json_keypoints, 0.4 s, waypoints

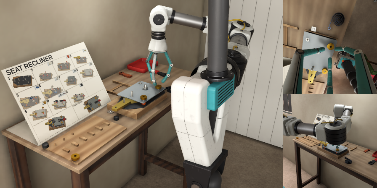R 431 -370 100, 0 -1 -100, -97 23 0, 41, tips 0 -26 199, 23 13 199, -23 14 199. Base. Camera -307 791 708, 52 -73 -44, -81 -58 1
{"arm": {"points": [431.2, -369.2, 220.3, 460.8, -376.9, 100.4, 401.7, -363.2, 100.3], "thumb": [0.0, -26.4, 199.3], "index": [23.4, 13.0, 199.2], "middle": [-23.3, 13.8, 199.5]}, "base": [0.0, 0.0, 0.000]}

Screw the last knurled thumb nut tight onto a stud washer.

{"arm": {"points": [424.0, -210.9, 212.5, 454.4, -211.4, 92.6, 393.8, -212.2, 92.5], "thumb": [0.0, -26.5, 199.2], "index": [23.6, 13.0, 199.1], "middle": [-23.5, 13.8, 199.4]}, "base": [-0.1, 0.2, 0.000]}
